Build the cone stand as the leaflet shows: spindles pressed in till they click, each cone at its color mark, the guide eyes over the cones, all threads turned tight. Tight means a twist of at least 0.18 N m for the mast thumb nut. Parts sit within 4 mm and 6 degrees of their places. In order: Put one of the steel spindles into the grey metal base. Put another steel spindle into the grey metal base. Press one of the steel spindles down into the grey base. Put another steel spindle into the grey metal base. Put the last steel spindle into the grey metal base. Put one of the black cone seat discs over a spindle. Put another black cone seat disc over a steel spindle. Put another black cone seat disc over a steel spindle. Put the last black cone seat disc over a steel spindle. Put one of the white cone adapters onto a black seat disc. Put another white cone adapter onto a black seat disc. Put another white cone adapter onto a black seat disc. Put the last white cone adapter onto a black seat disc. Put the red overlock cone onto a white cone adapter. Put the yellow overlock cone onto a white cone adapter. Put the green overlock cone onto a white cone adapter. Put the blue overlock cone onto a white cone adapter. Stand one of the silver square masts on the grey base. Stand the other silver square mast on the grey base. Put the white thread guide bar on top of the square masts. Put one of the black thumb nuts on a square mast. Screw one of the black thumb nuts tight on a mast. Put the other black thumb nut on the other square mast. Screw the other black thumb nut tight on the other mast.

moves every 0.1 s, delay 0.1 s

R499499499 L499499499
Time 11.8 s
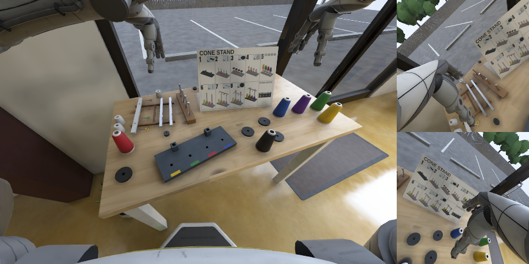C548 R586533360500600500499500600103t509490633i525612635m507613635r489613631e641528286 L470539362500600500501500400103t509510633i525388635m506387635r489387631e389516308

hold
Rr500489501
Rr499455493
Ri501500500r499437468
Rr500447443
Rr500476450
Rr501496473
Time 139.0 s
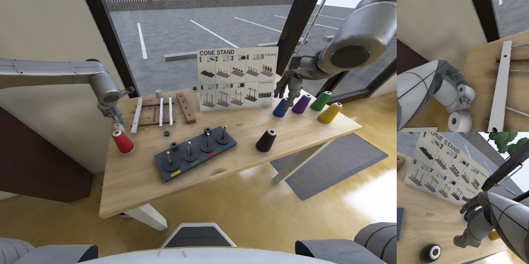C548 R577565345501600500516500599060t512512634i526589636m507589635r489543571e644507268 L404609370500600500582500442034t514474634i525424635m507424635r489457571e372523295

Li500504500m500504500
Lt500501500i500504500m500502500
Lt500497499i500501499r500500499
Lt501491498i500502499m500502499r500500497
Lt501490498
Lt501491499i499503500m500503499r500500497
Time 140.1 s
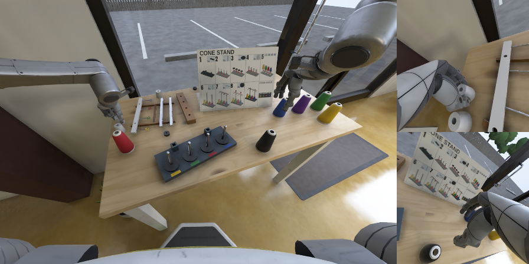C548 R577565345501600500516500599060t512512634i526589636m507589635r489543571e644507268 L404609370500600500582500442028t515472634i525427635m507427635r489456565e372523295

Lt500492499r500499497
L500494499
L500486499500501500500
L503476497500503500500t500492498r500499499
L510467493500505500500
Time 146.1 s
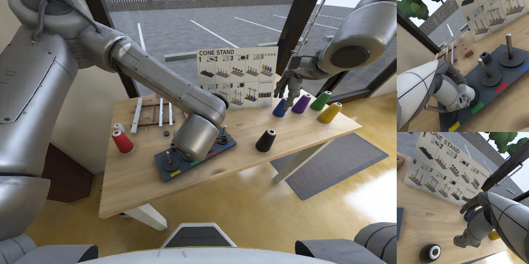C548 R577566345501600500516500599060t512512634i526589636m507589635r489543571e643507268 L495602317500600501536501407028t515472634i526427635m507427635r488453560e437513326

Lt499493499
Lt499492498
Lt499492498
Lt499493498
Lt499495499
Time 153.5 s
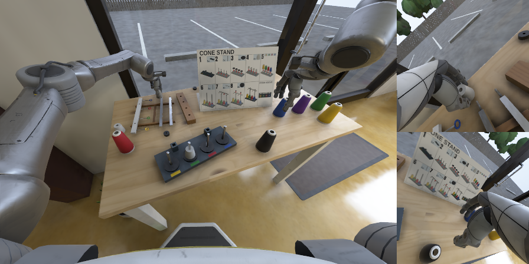C548 R577566344501600500516500599060t512512634i526589636m507589635r489543571e644507268 L443609429500600501511501401030t515474634i526429636m507426635r489456571e410543325

Lt500499500i499502500m499500500
Lt501493499i499504499m500501499r500500499
Lt501490498i500506499m500501499r500500497
Lt501493499i500504499m500502499
Li499504499m500503499r500500497
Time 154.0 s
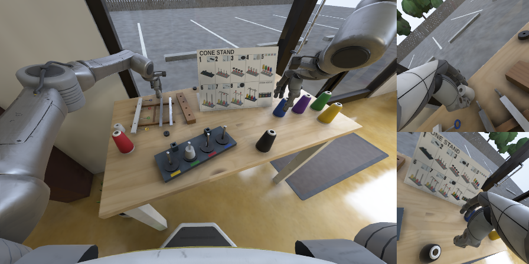C548 R577566344501600500516500599060t512512634i526589636m507589635r489543571e644507268 L443609429500600501511501401028t515473634i526430636m507427635r489456569e410543325

Lt500493499r500500497
Lt501493499i499505499r500500497
Lr500500497
Lr500499497
hold
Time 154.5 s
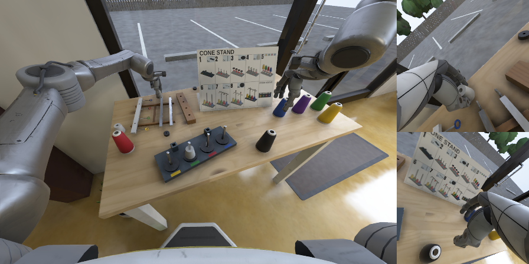C548 R577566344501600500516500599060t512512634i526589636m507589635r489543571e644507268 L443609429500600501511501401028t515474634i526430636m507428635r489456565e410543325

L500498498t501492499
L500491498r500499499
L500481498t501492498
L503471493501499500500t501492498r500499499
L507466486
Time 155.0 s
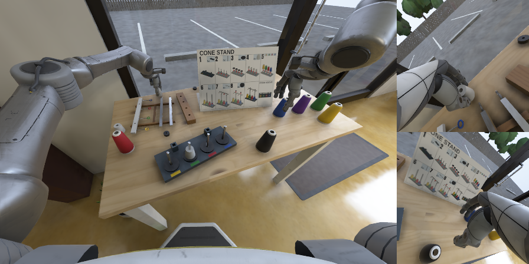C548 R577566344501600500516500599060t512512634i526589636m507589635r489543571e644507268 L443606429500600501511501401028t515473634i526430636m507428635r489455562e409541324

L515466477500499499500t501491498i499506498r500499499
L521470468t501491498r500499499
L525478462499499500500t501491498
L528484458t501491498i499506499r500500499
L530487456499499500500
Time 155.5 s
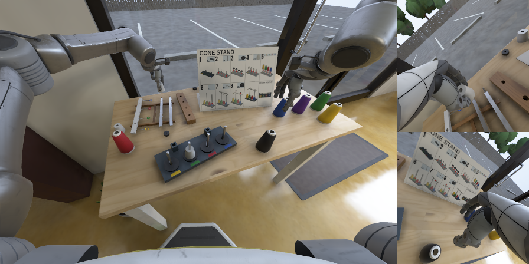C548 R577566344501600500516500599060t512512634i526589636m507589635r489543571e644507268 L452590416500600502513502401028t515473634i526430635m507428635r489453561e402527320

L530489456
L529490456498499500500
L529490456498499500500
L530490456e509483499
L530490456499499500500
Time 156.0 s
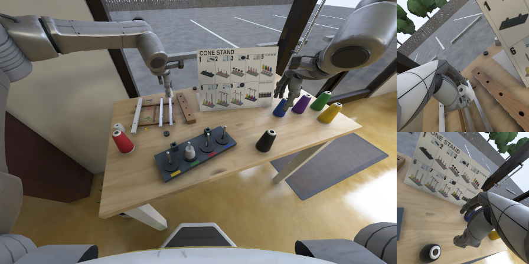C548 R577566345501600500516500599060t512512634i526589636m507589635r489543571e644507268 L469584390500600502515502401028t515473634i526430636m507428635r489454560e401516316

L530490456
L530490456499499500500
L530490456498499500500
L530490456498499500500
L530491456499499500500
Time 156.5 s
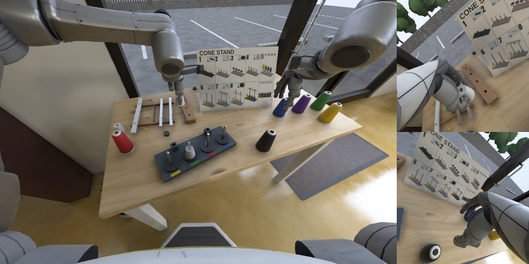C548 R577565345501600500516500599060t512512634i526589636m507589635r489543571e643507268 L485579367500600502517502402028t515473634i526430636m507428635r489454560e407507316

L530490456
L530490456499499500500
L529490456e533485503
L529490456499499501500
L529492457
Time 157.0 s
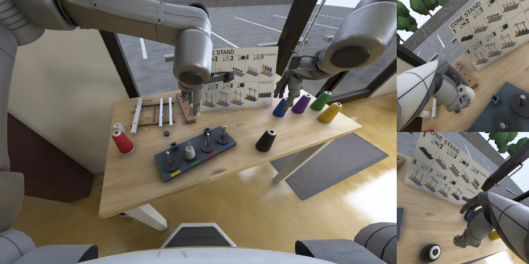C548 R577566345501600500516500599060t512512634i526589636m507589635r489543571e643507268 L501574344500600502519502402028t515473634i526430636m507428635r489454560e421500318

L526500461499499500500
L521508467
L513514479499499500500
L505517491
L501515497
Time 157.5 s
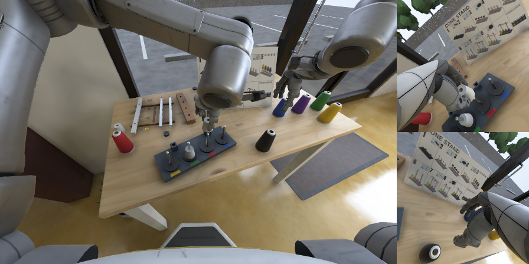C548 R577566345501600500516500599060t512512634i526589636m507589635r489543571e643507269 L512576328500600501521501402028t515473634i526430636m507428635r489454560e438497319

L499509498
L499504498
hold
hold
hold
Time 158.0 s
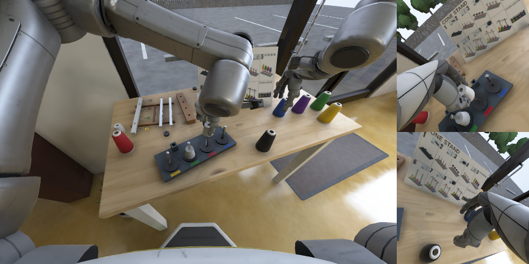C548 R577566345501600500516500599060t512512634i526589636m507589635r489543571e643507269 L513581327500600501521501402028t515473634i526430636m507428635r489454560e440499321

hold
hold
hold
L498499500
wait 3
L500501499
L500502499
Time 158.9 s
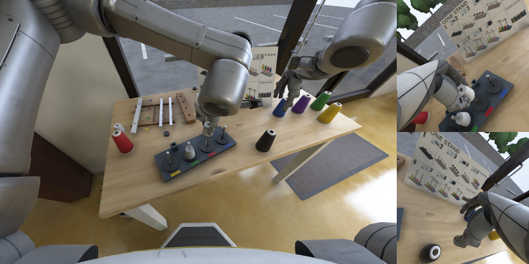C548 R577566345501600500516500599060t512512634i526589636m507589635r489543571e643507269 L512581328500600501521501402028t515473634i526430636m507428635r489454560e439499321

L499502499
L499502499
L499504498
L499506498
L499507499
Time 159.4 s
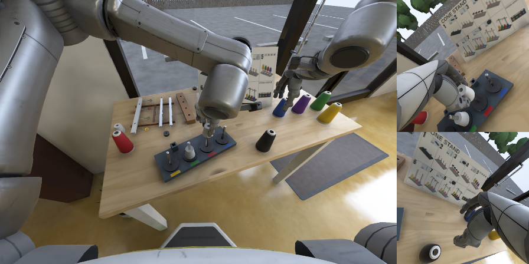C548 R577566345501600500516500599060t512512634i526589636m507589635r489543571e643507269 L512583327500600501521501402028t515473634i526430636m507428635r489454560e440500321

L499508499
L499512499
L499515499
L499518499
L499520499
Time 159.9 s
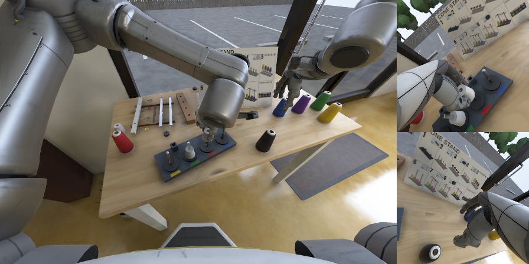C548 R577566345501600500516500599060t512512634i526589636m507589635r489543571e643507269 L512590327500600501521501402028t515473634i526430636m507428635r489454560e442504323

L500520499
L500519499
L499516499
L499512499
L499508499
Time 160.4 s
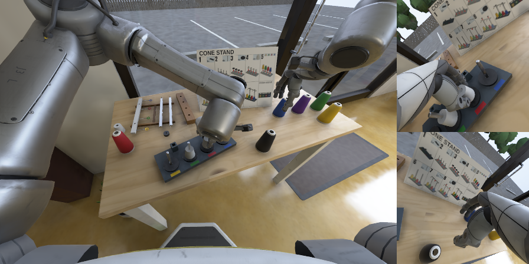C548 R577566345501600500516500599060t512512634i526589636m507589635r489543571e643507268 L513600327500600501521501402028t515473634i526430636m507428635r489454560e445511326

L499505499
L499502499
L499501499
hold
hold
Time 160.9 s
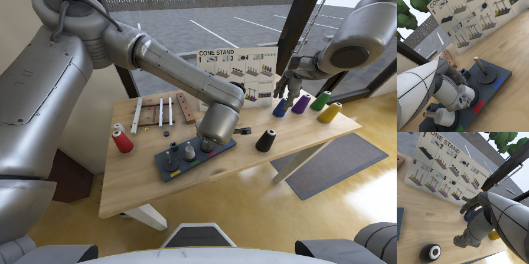C548 R577566345501600500516500599060t512512634i526589636m507589635r489543571e643507269 L512602327500600501521501402028t515473634i526430636m507428635r489454560e446513327

Lt502493499i499505499m500502500
Lt501498500i500502500m500501500
Lt500501500i500499500m500499500
hold
Lt500501500i500499500m500499500
Li500499500m500499500
Lt500503500i500497500m500497500
Lt499505500i500493500m500494500r500501503
Li500492500r500501506
Lt500501500i500495499r500501506
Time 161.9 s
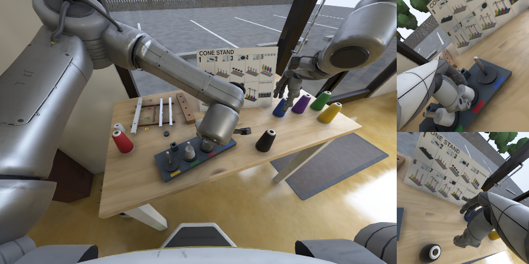C548 R577566345501600500516500599060t512512634i526589636m507589635r489543571e643507269 L512603327500600501521501402036t514477634i526425636m507424635r489454561e446513327

Lr500501506
Lr500502505
hold
Lr500501502
L499497499
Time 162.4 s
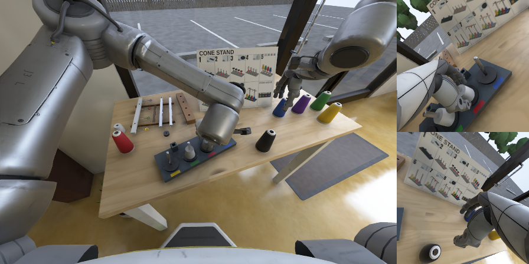C548 R577566345501600500516500599060t512512634i526589636m507589635r489543571e643507268 L512603327500600501521501402042t514479634i526421635m507420635r489457570e446513327

L499485499
L499472499
L499459499500498500500
L496452500500495500500
L480460504500491500500
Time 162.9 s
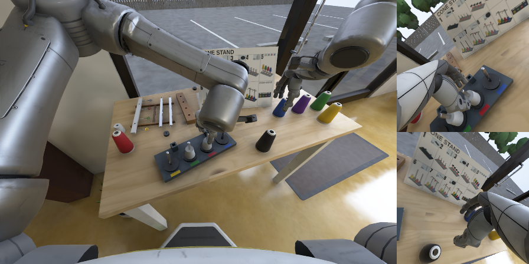C548 R577566345501600500516500599060t512512634i526589636m507589635r489543571e643507268 L512589327500600501523501403042t514479634i526421635m507420635r489457571e443506324

L463474508500489500500e466484489
L453489512500488500500e458493491
L449500513500488500500e458502492
L447506513500488501500e458506492
L448505513500487501500e458506490
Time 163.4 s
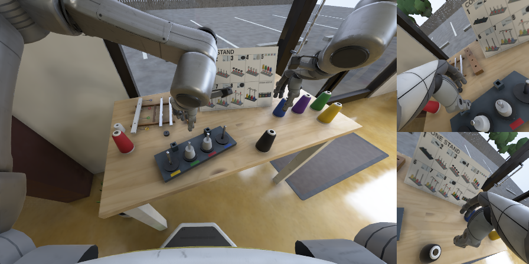C548 R577566345501600500516500599060t512512634i526589636m507589635r489543571e643507269 L494580333501600501541501409042t514479634i526421635m507420635r489457571e424499318

L448505512500487500500e459505487
L448505512500488500500e459506485
L447506512500488501500
L447506513500488501500
L448505513500487501500
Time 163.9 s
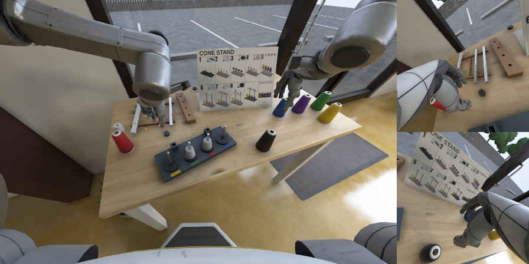C548 R577566345501600500516500599060t512512634i526589636m507589635r489543571e644507268 L463584341500600501563500422042t514479634i526421635m507420635r489457571e401502311

L448505513500487501500
L448505513500488501500
L448505512501488500500
L449505512501488500500e476506480
L449505513500488501500e480505482
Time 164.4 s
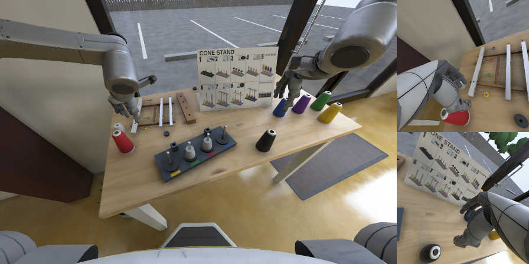C548 R577566345501600500516500599060t512512634i526589636m507589635r489543571e644507268 L435587349500600501579500439042t514479634i526421635m507420635r489457571e383507299

L449507513500487501500e482508484
L452511512501488500500e485510487
L464517508501490501500
L478521505501492501500
L490519502500495500500
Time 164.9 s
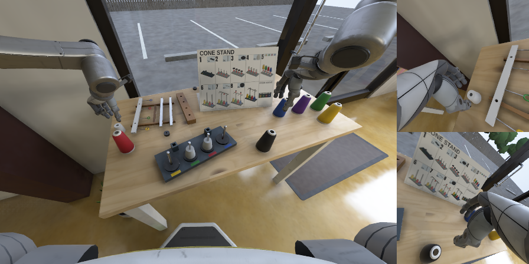C548 R577565345501600500516499599060t512512634i526589636m507589635r489543571e644507268 L411594355500600500590500457042t514479634i526420635m507420635r489457571e374511291

L497513500500497500500
L500507499
hold
hold
hold
hold
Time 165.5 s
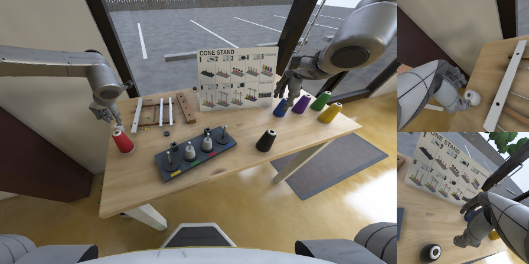C548 R577565345501600500516500599060t512512634i526589636m507589635r489543571e644507268 L410599356500600500592500461042t514479634i526420635m507420635r489457571e373514293

L501499499
hold
L501499499
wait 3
L500505499
L500511499501500501500
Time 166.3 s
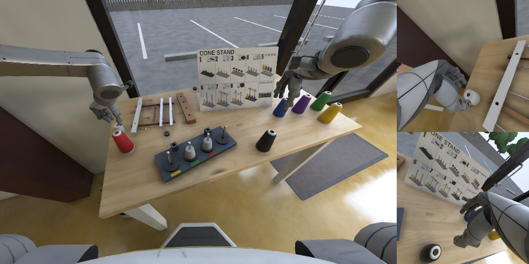C548 R577565345501600500516500599060t512512634i526589636m507589635r489543571e644507268 L410599356500600500592500461042t514479634i526420635m507420635r489457571e374514293

L499515499
L499517498
L499515498
L500511499
L500506499
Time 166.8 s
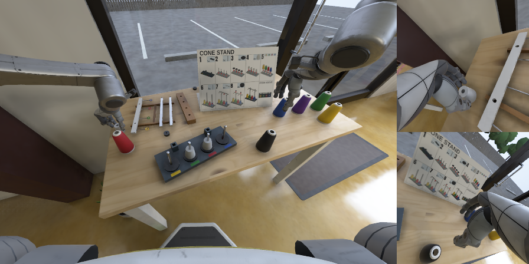C548 R577565345501600500516500599060t512512634i526589636m507589635r489543571e644507268 L410607355499600501592501461042t514479634i526420635m507420635r489457571e374518295

L500503499
hold
L500500499
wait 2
Lt500498500i500501500m500501500
Lt501495500i500504500m500505500
Lt501495500
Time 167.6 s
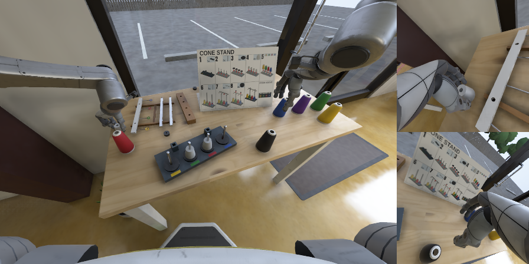C548 R577565345501600500516500599060t512512634i526589636m507589635r489543571e644507268 L410609355499600501592502461040t514478634i526421635m507421635r489457571e374519296

Lt501495500i500504500m500505500
Lt501496500i500504500m500505500
Lt501496500i500504500m500505500
Lt500501500i500504500m500499500
Li500504501m500499500
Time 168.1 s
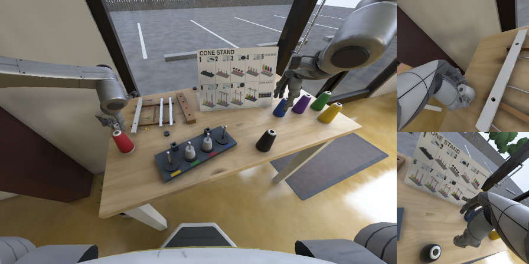C548 R577565345501600500516500599060t512512634i526589636m507589635r489543571e644507268 L410609355499600501592502461029t515473634i526427635m507427636r489457571e374519296

Lt500496499i499500500m500503499
Lt501490498i499501499m500505499r500499498
Lt501492499i499500499r500500497
Li500502499r500500497
Lr500500497
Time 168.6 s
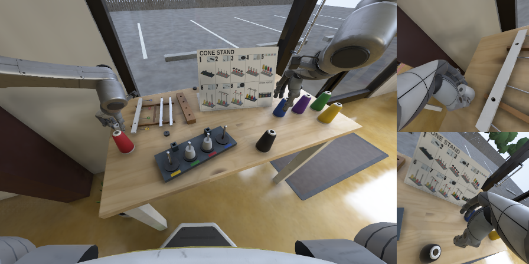C548 R577565345501600500516500599060t512512634i526589636m507589635r489543571e644507268 L410609355499600501592502461029t515472634i525427635m507427636r489456569e374519296

Lt500493499r500500497
Lt500493499r500500497
Lr500499497
Lt500493498
L500498499500501500500t500492498m499505498r500499498
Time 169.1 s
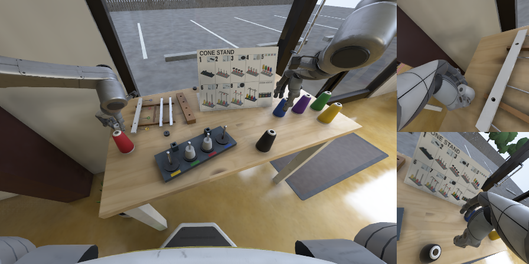C548 R577565345501600500516500599060t512512634i526589636m507589635r489543571e644507268 L410609355499600501592502461028t515472635i526428635m507427636r489456564e374519296

L500491499500502500500t500492498i500503499r500499498
L502482499500503500500t500492498
L512474497500507500500t500492499
L524471495500511500500t500492498i499503500
L537475494500514500500t500492498r500499499e511485506
